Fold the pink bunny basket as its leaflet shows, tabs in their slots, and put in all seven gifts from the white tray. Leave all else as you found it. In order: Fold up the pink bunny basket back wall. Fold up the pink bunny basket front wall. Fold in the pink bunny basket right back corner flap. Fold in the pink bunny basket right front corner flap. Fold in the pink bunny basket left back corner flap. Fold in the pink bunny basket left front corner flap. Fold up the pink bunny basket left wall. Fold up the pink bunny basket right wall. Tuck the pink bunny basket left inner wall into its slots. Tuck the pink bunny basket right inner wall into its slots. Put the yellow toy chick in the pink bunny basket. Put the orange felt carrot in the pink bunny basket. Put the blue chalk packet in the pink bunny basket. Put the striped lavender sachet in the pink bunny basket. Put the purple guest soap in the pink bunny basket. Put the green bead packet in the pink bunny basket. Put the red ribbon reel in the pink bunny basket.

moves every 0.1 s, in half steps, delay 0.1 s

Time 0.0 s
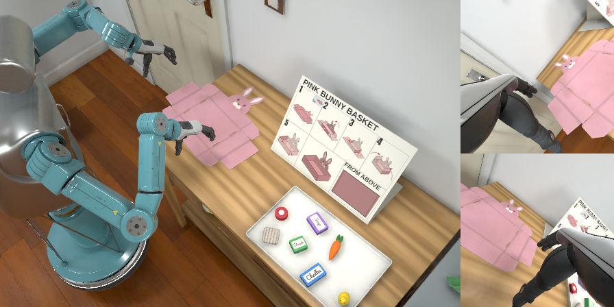C556 R449782450500600500587500550096t515488623i521606624m504606625e416770376 L415774532500600500413500450096t515512623i521394624m504394625e344742573

hold
B502496501
B506486505
B511472510
B515460513
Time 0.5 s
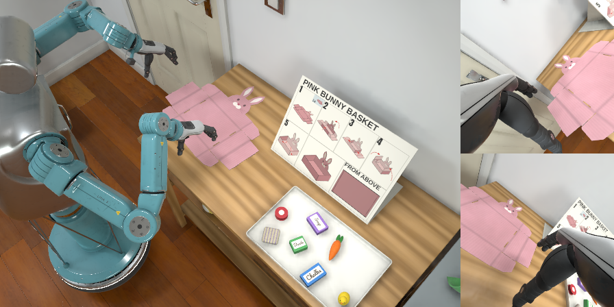C556 R452781449500600500586500551096t515488623i521606624m504606625e418770375 L417774531500600500414500449096t515512623i521394624m504394625e346742572

B519452516
B522447518
B522446519
B520450517
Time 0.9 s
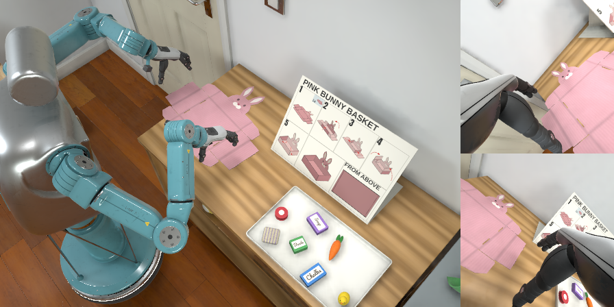C556 R470781442500600500584500555096t515488623i521606624m504606625e439770367 L431774522500600500416500445096t515512623i521394624m504394625e357742560

B517457515
B513467511
B508480507
B503493503
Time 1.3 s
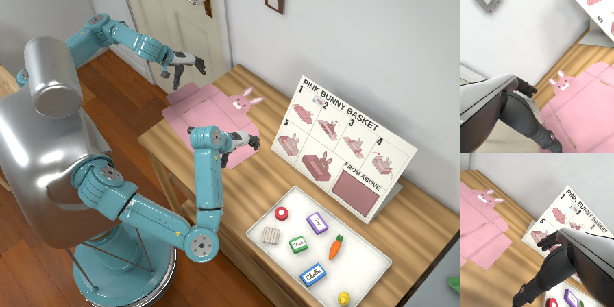C556 R486782437500600500581500558096t515488623i521606624m504606625e459770360 L444774515500600500419500442096t515512623i521394624m504394625e369742550

hold
hold
hold
hold
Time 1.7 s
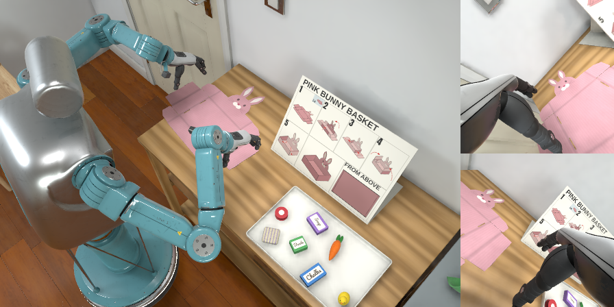C556 R486781438500600500581500559096t515488623i521606624m504606625e461770360 L443774516500600500419500441096t515512623i521394624m504394625e369742549

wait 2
Lm500502500
Li498500500m500519499
Li496500500m500544485
Li495500500m501555462
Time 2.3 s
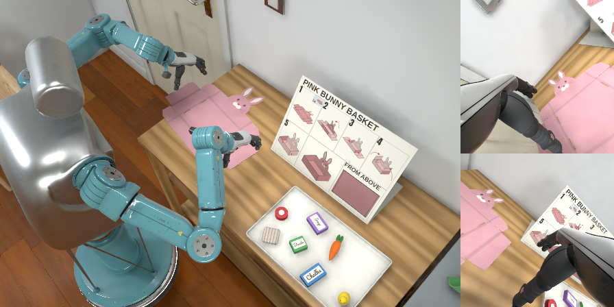C556 R486782437500600500581500559096t515488623i521606624m504606625e461770360 L444774516500600500419500442096t515512623i521394624m504399625e369742549

Lm502542456
Li498500500m502518468
Lm501504487
Lm500501494
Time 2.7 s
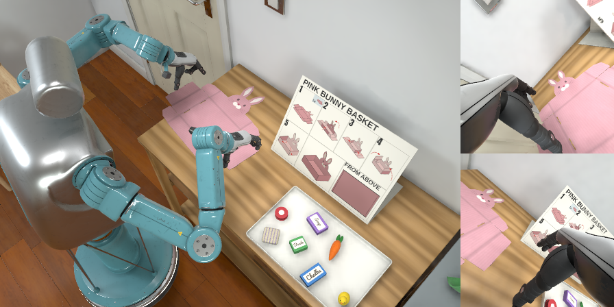C556 R486782437500600500581500559096t515488623i521606624m504606625e461770360 L444774516500600500419500441071t515512623i516396624m506456582e369742549

Lm500500496
Rm500498500
Ri498500500m500481499 Lm500500498
Ri496500500m500456485
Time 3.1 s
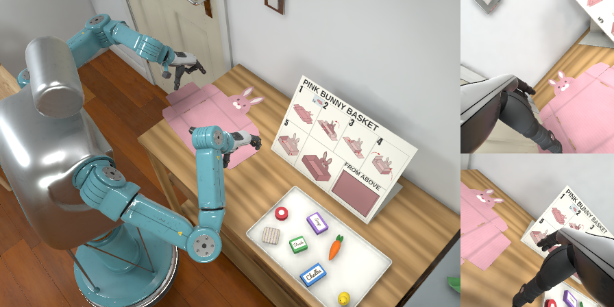C556 R486782437500600500581500559096t515488623i521606624m504606625e461770360 L444774516500600500419500442072t515512623i516394624m506456575e369742549

Ri495500500m501445462
Rm502458456
Ri498500500m502482468
hold
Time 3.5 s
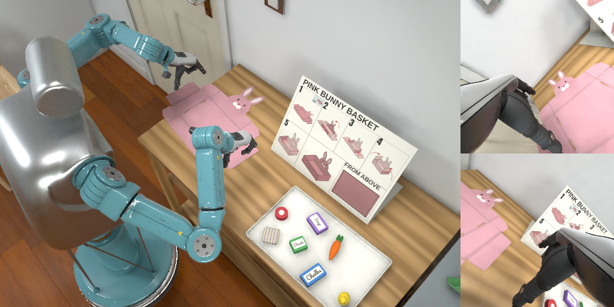C556 R486782437500600500581500559073t515488623i516605624m505548592e461770360 L444774516500600500419500441072t515512623i516394624m506456574e369742549

Rm500499494
Ri499499500m500500496
R501506520500496500500t500506501i499494501 L500508494504514500500
R505514549497490501500t500511501i500489501m500500498 L500520483510534497500
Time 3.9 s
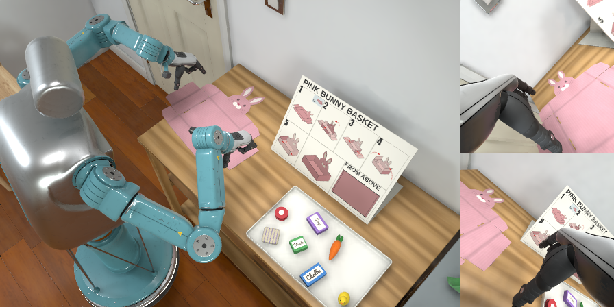C556 R486782437500600500581500559071t515488623i515605624m506544576e461770360 L444774516500600500419500442072t515512623i516394624m506456574e369742549

R507518569497486503500t500512501i500486498 L501528477514548497500
R508520574497486503500t500511499i500487493 L502530477516552498500
R508520574497486503500t500511493i500487485 L501530475516554498500
R508520574497486501500t500512486i501489485 L499530474516552498500
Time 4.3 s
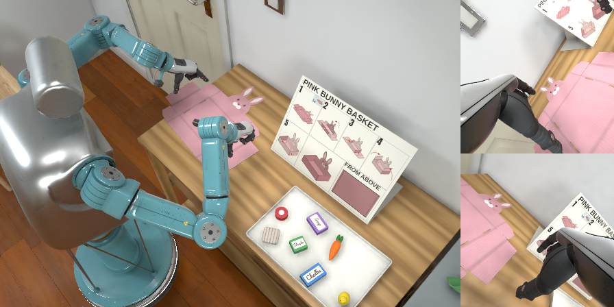C556 R487785450498600498576503565050t515501624i515588622m506544574e464773372 L444779512503600509405506469072t515512623i516394624m506456574e367744550

R508520574499486502500t500511484i500496492 L501528477514552497500e484508509
R506520573499486502500t500504491i501498496 L501530477513552499500e484506509
R508520574497484501500t499501498i500500499 L501530477514552497500e484510507
R508520574497484501500t500503500i501496499m500500499 L499530476514552497500e488510504
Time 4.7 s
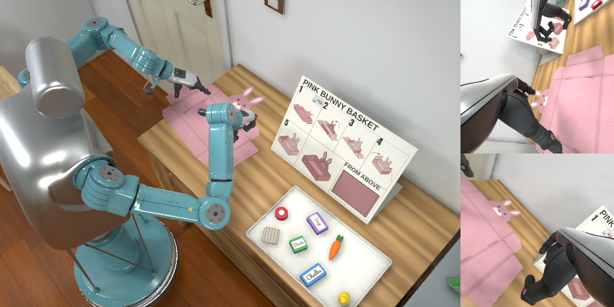C556 R489789465496600495568506573031t516515609i516578609m506544574e465774386 L444785507510598518401509508072t515512623i516394624m506456574e364747552

R508520574499486502500t501502498i500499500m501500500 L499530476516552498500e490506505
R506520573499486504500t500504498i500497499m500500499 L501530477516552498500
R506520573497486503500t500500498i499501500m500500501 L501530477513552499500
R508520574497486501500i500501500 L500530478514552497500
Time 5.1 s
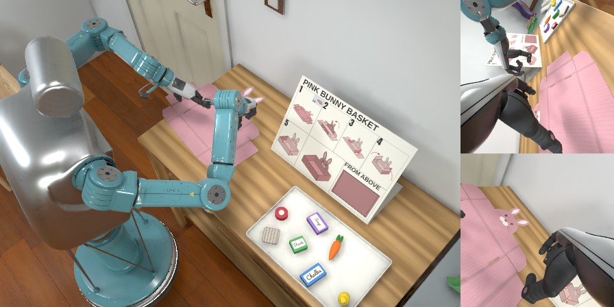C556 R491794481495600492560509580028t516517608i516576608m507544574e465772400 L445792502520595524411507546072t515512623i516394624m506456574e362748553

R508520574497486501500 L500530478516554498500
R508520572499486502500i500501500 L500530478516554498500
R505514553500490500500 L500520483511540498500
R503506525
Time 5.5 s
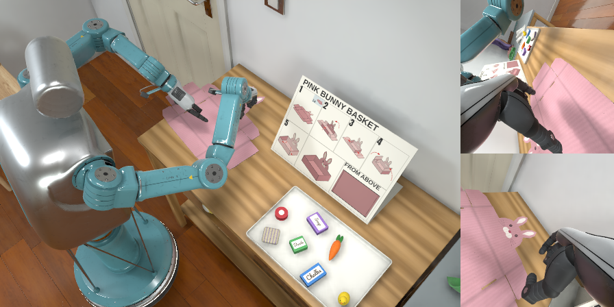C556 R492798496494599489551513585029t516516607i516577608m506544575e462768415 L445798497531592524436501577072t515512623i516394624m506456574e362749552

hold
L500500500
hold
hold
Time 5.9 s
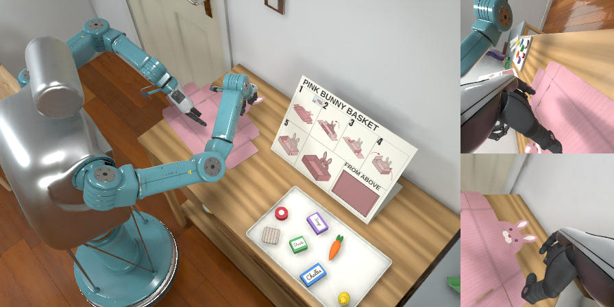C556 R493799500494599489549512586029t516516607i516577608m506544575e462767418 L445799496533591524442500581072t515512623i516394624m506456574e363748552

hold
L498502499
hold
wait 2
R500508500e499512504 L500506500e500516500
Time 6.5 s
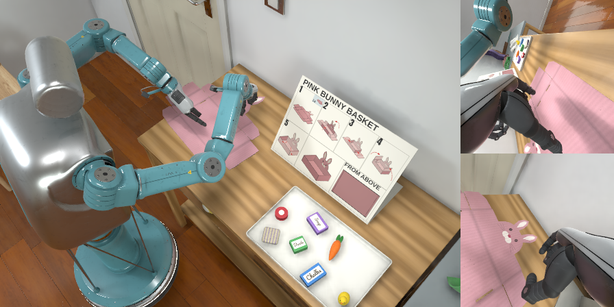C556 R493799500494599489549512586029t516516607i516577608m506544575e462768418 L445799496533591524442500581072t515512623i516394624m506456574e363749552

R500524500499498502500e497536507 L502522501e499558502
R499544502e498560512 L502540501499500502500e502594501
R502554501e498572512 L501550503e502604501
R502548501e500570511 L500548500e503598499
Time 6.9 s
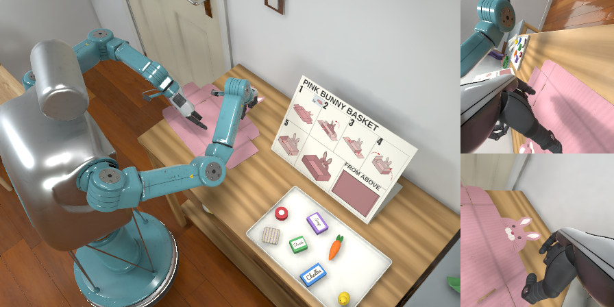C556 R493806500493599489548513587029t516516607i516577608m506544575e461775419 L445805496532592523442500581072t515512623i516394624m506456574e363759552

R498536499e503564510 L501538498e505590498
R498518499e503550510 L501522498e507574498
R500504500e499528508 L500506500501500498500e504546495
L498498499
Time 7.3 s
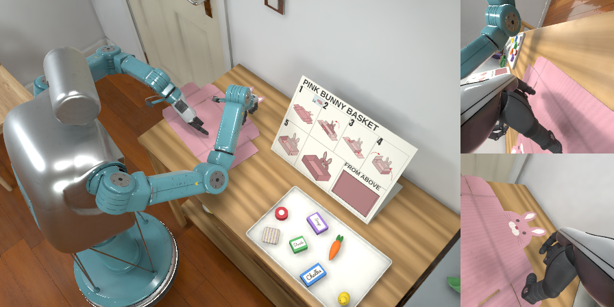C556 R493812500494599489548513587029t516516607i516577608m506544575e461788421 L445812496533592523442500581072t515512623i516394624m506456574e364778552

hold
hold
hold
L503508499
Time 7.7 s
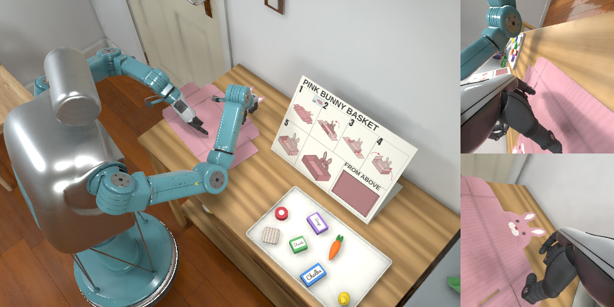C556 R493812500494599489548513587029t516516607i516577608m506544575e461789422 L445812496533591524442500581072t515512623i516394624m506456574e364781552

L505526498
R500500500 L506538496
L503532497
L501518498
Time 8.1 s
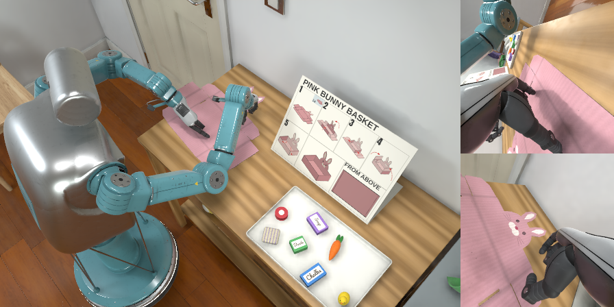C556 R493812500494599489548513587029t516516607i516577608m506544575e461789422 L446817496533591524442500581072t515512623i516394624m506456574e364783551

L500518500
L500522500
L501524503t502498501
L501526503
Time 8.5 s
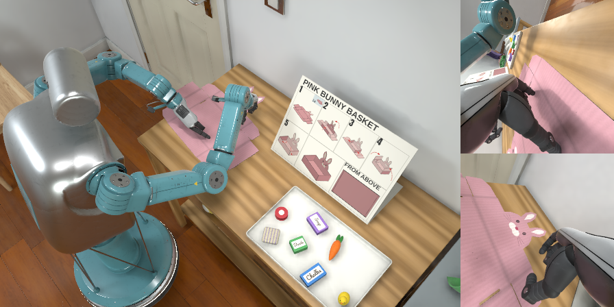C556 R492811500494599489548512587029t516516607i516577608m506544575e461789422 L446818495534591523442501581074t513514622i513395624m506456574e363784550

Lt504496502i503499500
hold
Lt505495502i504498500
Lt506494502i505498500
R502508501 L502526505t507494502
R503522499501502498500 L500528504500502504500t507493503i505498500
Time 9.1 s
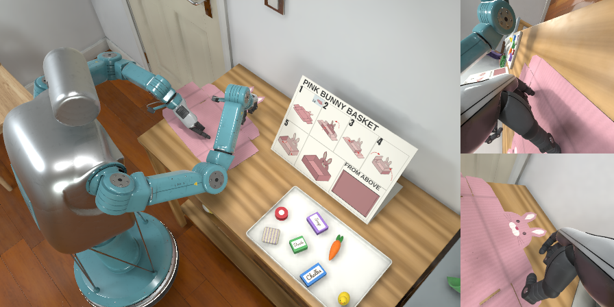C556 R492811499494599489548513587029t516516607i516577608m506544575e461789422 L446818495535591524442501581074t512515622i513395624m506456574e363784550

R503534497 L500530504t507493503i505499500
R504538495 Lt507492503i506499500
R504536495 Lt507492503
R501528496
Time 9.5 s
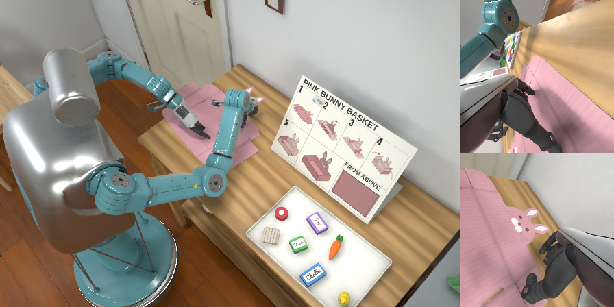C556 R492817499495599490549512586029t516516607i516577608m506544575e460792420 L446818495535591524442501581074t514514622i514394623m506456574e363784550

R499516497 Lt508492503i507499501
R497508497 Lt508491503i507500501
R495504496
R491504495 Lt508491503
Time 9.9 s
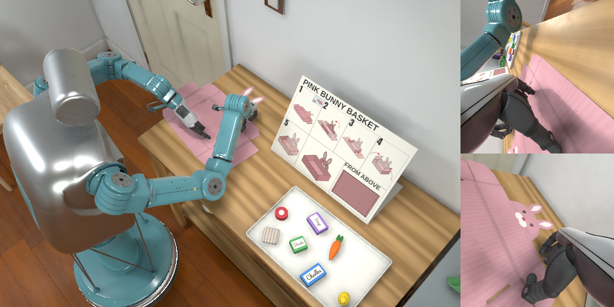C556 R492821498495599490549512586029t516516607i516577608m506544575e459794419 L446818495535591524442501581074t514514622i515394623m506456574e363784550

R491502495 Lt508490503
R495500496
R498498499496500505500
R499492502491500507500i500495499 Lt508489504i506501501
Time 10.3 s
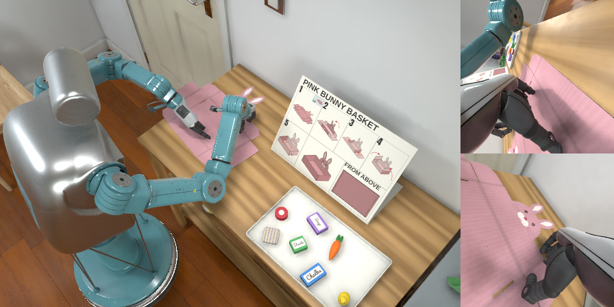C556 R490820497495599490550511586031t516516607i515581608m506544575e459795417 L446818495535591524442500581074t515514622i515393623m506456574e363784550

R499486504484498509500i501494499
R497478503479498511500e516450532 L499530502
R495474502475498516500i501493498e519436535 Lt508489504i506502501
R492472499472498517500i501492498e514428540
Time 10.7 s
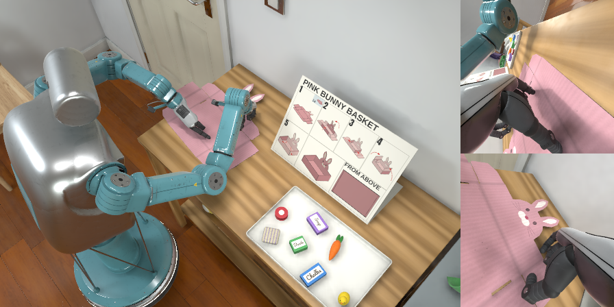C556 R490817496489597480549523584031t516516607i515581609m506544575e461789422 L446818495535591524442501581074t515514622i515393623m506456574e363784550

R488472498469498518500i501491498e507428542 Lt508488503
R484474496472498517500i502489497e504432540
R481478493477498515500e499450530 Li505503502
R476484489486498509500i502489498e503478508 Lt507487504
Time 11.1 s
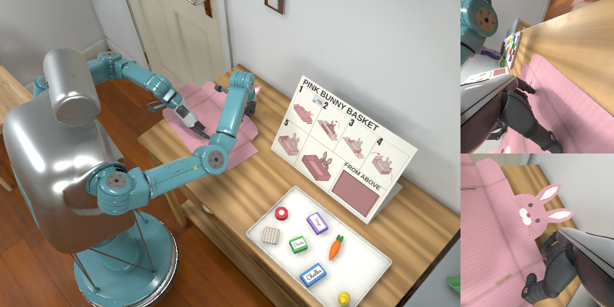C556 R489810495478590461545544577031t516516607i515581607m506544575e463774431 L446817495535591524442501582074t515514622i516393623m506456574e363784550

R473492485e510500487 L499530502i504504502
R474498484e511510476 Lt507486504
R475498482i499500503e511510476
R478500481i499503504e511510476 Li503505502
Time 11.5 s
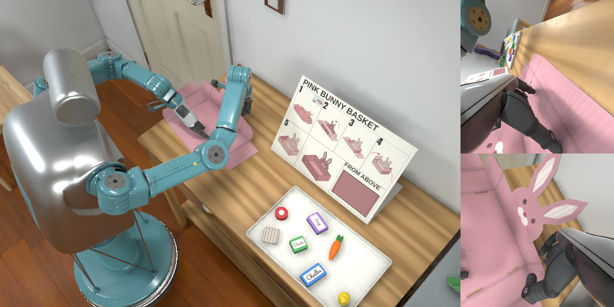C556 R484806493476587456544550575025t516516607i517570604m506544575e465771430 L446818495535591524442501581074t515513623i516393623m506456574e363784550

R478504481499500502500i499505504e513510471
R476512478504500500500i499506504e515518461 Lt507486504
R475518477508500497500i498508504e514528454 Li503506502
R475522477508500495500i498509504e508534456
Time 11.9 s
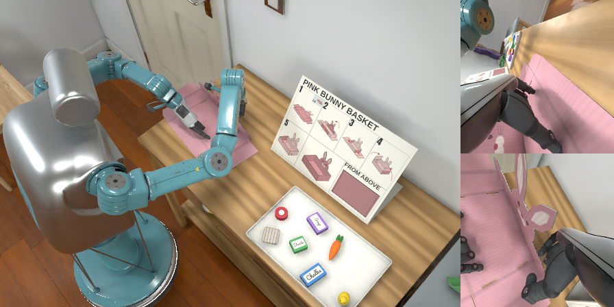C556 R479805489477588458544548576025t516516607i517570605m506544575e467773423 L446818495535591524442500582073t515513623i516393623m506456574e363784550

R478518481508500495500i499505501e504530461
R482516485508500497500 Li504507502
R487514489507500498500 Li503507502
R491512495 Li503509503
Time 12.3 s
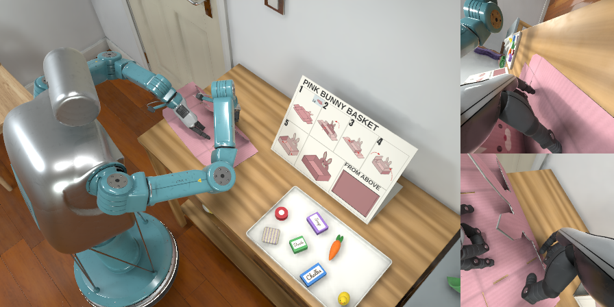C556 R474809485481591464546540579030t516516607i516579609m506544575e469780415 L446818495535591524442501582073t515513623i516393623m506456574e363784550

R497508497i500499500 Lt508485503i503510503
R498506499500500500500i500498499 Li503512504
Lt508485503i503514504
R502504501 Li503515504
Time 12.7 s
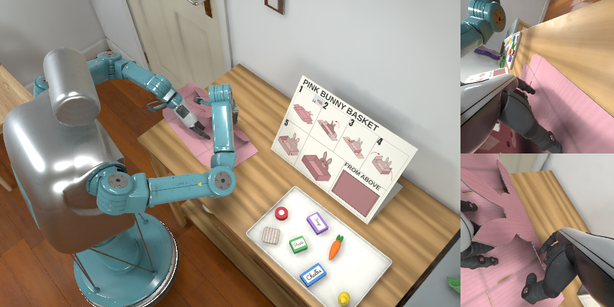C556 R473810484481592467546538580030t516516607i515580609m506544575e469781413 L446817495535591524442501582074t515514622i516393623m506456574e363784550

Ri500498499 Lt508484504i503517504
Ri500497499
L499530504t508483504
hold
Ri500498500 Lt508482505
hold
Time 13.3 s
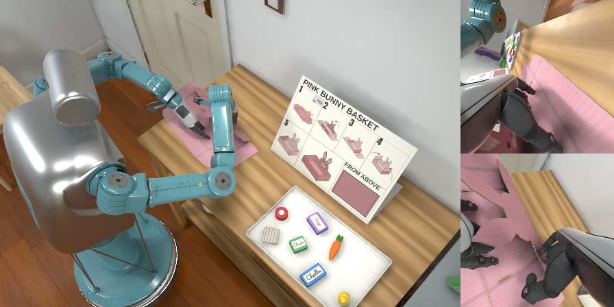C556 R473810484481592467546538580029t516516607i516577607m506544575e469781413 L446817495535591523443501582074t515514622i515394623m506456574e363784550

Lt509481505
hold
hold
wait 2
R512472485506502496500
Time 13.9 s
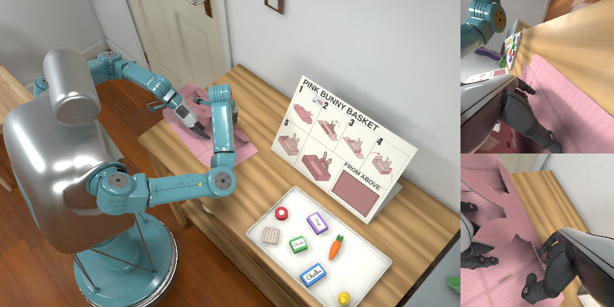C556 R473810484481592467546538580029t516516607i516577607m506544575e469781413 L446817495535591523443501582073t515513623i515394623m506456574e363784550

R517444468514506492500
R493460446520514488500e522490423
R462498432520520486500i500501501e512508404
R442518428518524486500e499526409
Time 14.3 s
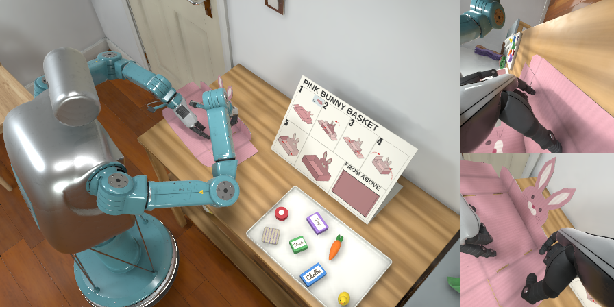C556 R472803476486597478554526580028t516516607i516576607m506544575e472780404 L446817495535591523443501582073t515513623i515395623m506456574e363784550

R433520440518526486500i500501500 L499528504
R424522468518526486500e489524472 L498510506
R415524499518526488500e498504516 L501492509500498506500
R410522532513522488500e502488565 L508486523492498514500t508486503
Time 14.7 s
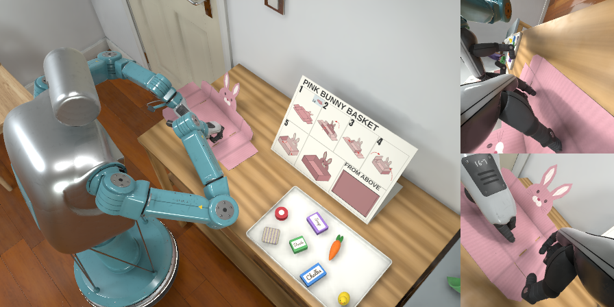C556 R457807466495600494570508571029t516516607i516577608m506544575e470785390 L446817495534591524443500582063t518506625i516401625m506456574e363784550

R415520553511520489500e499478603 L516484536486498520500t504494501i501507502
R422522562507516492500e493472613 L521488547484498524500t500501500i499495500
R432526559505512493500e487468604 L522494549481500527500t494512497i497487497
R451528549504508495500e484472580 L523498552480500529500t493514497i498487497
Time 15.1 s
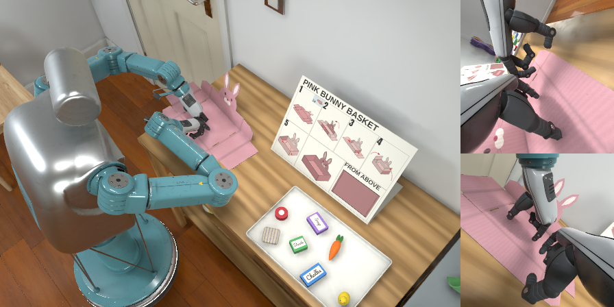C556 R440812478502600501579497561029t516516607i516577607m506544575e470781408 L449814503519597515442499581053t523499627i518406627m506456574e366779551

R465530540e485480554 L521500551481498527500t494511497i498492497
R475532536e487486540 L518508541483498521500
R481530533e485496533 L515516534486500518500t498503499
R488520521 L509522521
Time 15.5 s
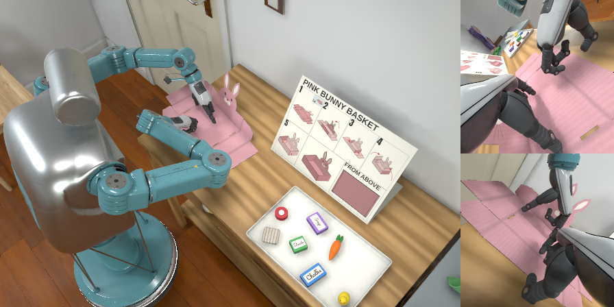C556 R433818486504600502581495559029t516516607i516577607m506544575e467777422 L452815512501600501441500581071t516512623i515395624m506456574e371776549

L503526508
L500528500
L498532499
hold
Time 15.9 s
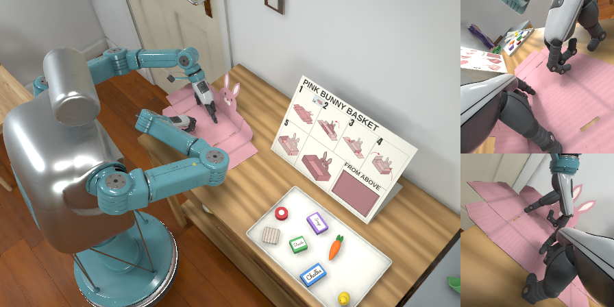C556 R432819488504600503581495559029t516516607i516577607m506544575e465777425 L453817513500600499442501581073t515514622i515395624m506456574e373777547

L497532501t500498501i500499500
Lt501497501
Lt501496501
hold
